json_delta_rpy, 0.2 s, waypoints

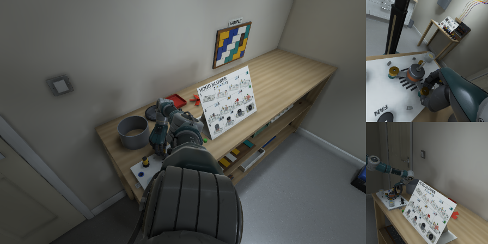R 226 -618 926, -5 6 -100, 22 97 5, 20, tips 15 30 123, 24 65 125, 6 65 125, -10 40 65, -22 39 59. Base. Head -83 43. Camera 62 -90 1628, 9 -72 -68, -99 -12 0

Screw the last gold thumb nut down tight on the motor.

{"arm": {"position": {"x": -1.4, "y": 0.1, "z": 1.2}, "grip": 0.14, "thumb": {"thumb_x": -0.1, "thumb_y": 2.1, "thumb_z": 0.7}, "index": {"index_x": 0.2, "index_y": -2.6, "index_z": 0.6}, "middle": {"middle_x": 0.4, "middle_y": -3.2, "middle_z": 0.5}, "ring": {"ring_x": 0.3, "ring_y": -0.3, "ring_z": 0.3}, "little": {"little_x": 0.3, "little_y": 0.0, "little_z": 0.5}}, "base": {"forward": 0.1, "left": 0.0, "turn_left": 0.0}, "head": {"pan": 0.1, "tilt": 0.0}}
